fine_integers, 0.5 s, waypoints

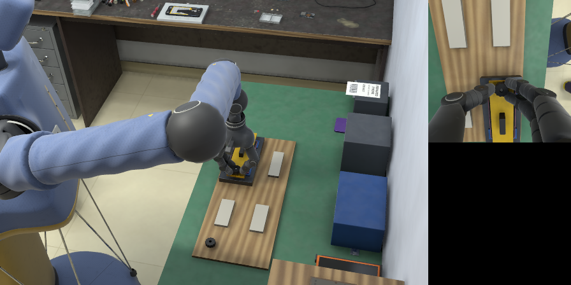R 660 -28 889, 1 1 -100, -92 40 0, 17, tips 0 -20 176, 15 19 178, -15 21 177. Camera 577 -1273 2140, 1 74 -68, 100 -6 -5
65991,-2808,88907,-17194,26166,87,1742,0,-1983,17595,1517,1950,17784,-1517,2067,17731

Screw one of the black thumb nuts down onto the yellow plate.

65846,-3033,88876,-3683,31111,43,259,0,-893,17174,1517,1139,17527,-1517,1416,17500
